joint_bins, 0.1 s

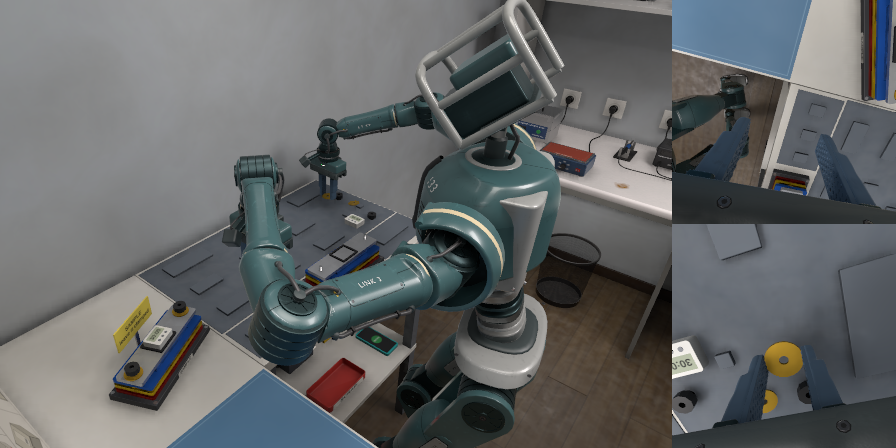R joints 92 49 -110 70 -82 73 -53, 546 -372 55, 0 0 -100, 96 -29 0, 33. L joints 114 67 -95 120 -73 100 -48, 366 278 250, 0 0 -100, 98 -22 0, 63. Torso joints 423. Base. Camera -73 918 849, 35 -77 -54, -91 -42 2

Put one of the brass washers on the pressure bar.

136 130 129 142 127 134 140 71 128 128 128 128 128 128 128 147 128 128 128 128
